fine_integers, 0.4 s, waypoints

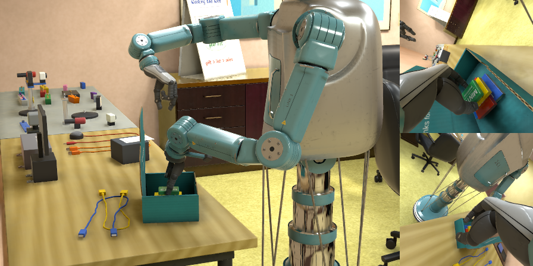R 438 -265 1035, 4 12 -99, -76 65 4, 17, tips 15 24 124, 15 69 125, 6 44 75. L 431 27 846, 30 0 -95, -1 100 0, 26, tips 14 -18 124, 15 -73 125, 6 -45 63. Base. Camera 410 1787 1416, -4 -97 -23, -100 5 -2
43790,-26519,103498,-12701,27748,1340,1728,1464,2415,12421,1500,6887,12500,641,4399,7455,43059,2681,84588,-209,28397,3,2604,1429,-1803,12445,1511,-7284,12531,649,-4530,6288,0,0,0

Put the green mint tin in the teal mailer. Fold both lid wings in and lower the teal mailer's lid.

43810,-26514,103532,-12697,27746,1339,1741,1445,2407,12419,1477,6902,12497,636,4405,7453,43061,2682,83988,-208,28386,13,2591,1448,-1670,12447,1524,-7318,12453,649,-4487,6327,5,-9,1
